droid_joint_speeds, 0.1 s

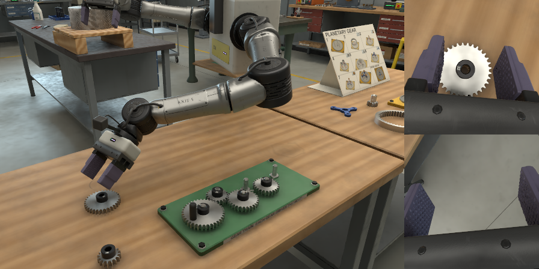R joints 98 15 -68 89 -91 89 6, 542 45 355, 25 38 -89, 92 -37 10, 94. L joints 65 73 -79 90 31 -51 -105, 596 597 78, 67 43 -60, 55 -84 0, 56. Torso joints 301. Base. Camera 551 1290 493, -26 -87 -43, -96 29 -1

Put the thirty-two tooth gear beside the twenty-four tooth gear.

[0.00, 0.00, 0.00, 0.00, 0.00, 0.00, 0.00, 0.00, -0.02, -0.01, 0.00, -0.01, -0.03, 0.02, 0.03, 0.56, 0.000, 0.000, 0.000, 0.00]
